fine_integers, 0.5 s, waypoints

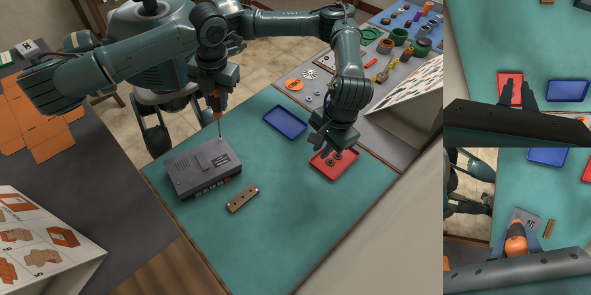R 326 63 218, -2 1 -100, 75 66 -1, 31. L 512 285 111, 0 0 -100, -100 -9 0, 18. Base. Camera 756 -77 676, -53 18 -83, 39 92 -5
32628,6345,21800,-12791,-28474,-52,3148,51210,28467,11088,23186,-21183,-34,1790,0,0,0

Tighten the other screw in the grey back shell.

32663,6641,21835,3293,-31053,69,55,51195,28478,11064,23262,-21281,-156,1790,-46,-4,-1
